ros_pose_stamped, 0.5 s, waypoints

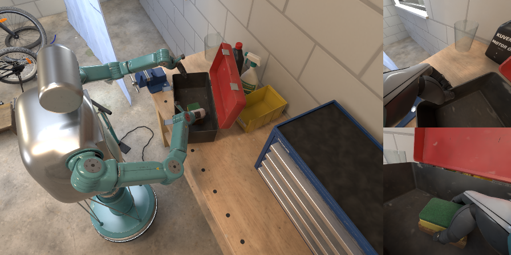R 591 54 910, 10 56 -82, 98 -18 0, 57, tips 15 8 124, 21 79 125, 4 80 125. L 633 275 985, 38 -42 -82, -33 -89 31, 0, tips 15 -40 124, 20 -53 125, 4 -56 125. Camera 215 -677 2027, 24 49 -84, 90 -43 0
right_pose: {position: {x: 0.5909, y: 0.0540, z: 0.9102}, orientation: {x: -0.732, y: -0.613, z: -0.229, w: 0.191}}
right_gripper: {position: 0.0567}
right_thumb: {thumb_x: 0.0150, thumb_y: 0.0078, thumb_z: 0.1245}
right_index: {index_x: 0.0214, index_y: 0.0791, index_z: 0.1252}
right_middle: {middle_x: 0.0040, middle_y: 0.0799, middle_z: 0.1253}
left_pose: {position: {x: 0.6333, y: 0.2749, z: 0.9847}, orientation: {x: 0.946, y: -0.129, z: 0.226, w: 0.193}}
left_gripper: {position: 0.0000}
left_thumb: {thumb_x: 0.0150, thumb_y: -0.0396, thumb_z: 0.1243}
left_index: {index_x: 0.0205, index_y: -0.0531, index_z: 0.1250}
left_middle: {middle_x: 0.0043, middle_y: -0.0557, middle_z: 0.1252}

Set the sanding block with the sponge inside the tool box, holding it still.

right_pose: {position: {x: 0.5908, y: 0.0539, z: 0.9104}, orientation: {x: -0.732, y: -0.612, z: -0.229, w: 0.191}}
right_gripper: {position: 0.0859}
right_thumb: {thumb_x: 0.0149, thumb_y: -0.0042, thumb_z: 0.1245}
right_index: {index_x: 0.0213, index_y: 0.0987, index_z: 0.1250}
right_middle: {middle_x: 0.0040, middle_y: 0.0979, middle_z: 0.1254}
left_pose: {position: {x: 0.6333, y: 0.2749, z: 0.9848}, orientation: {x: 0.946, y: -0.128, z: 0.226, w: 0.194}}
left_thumb: {thumb_x: 0.0171, thumb_y: -0.0569, thumb_z: 0.1174}
left_index: {index_x: 0.0202, index_y: -0.0439, index_z: 0.1212}
left_middle: {middle_x: 0.0044, middle_y: -0.0485, middle_z: 0.1219}
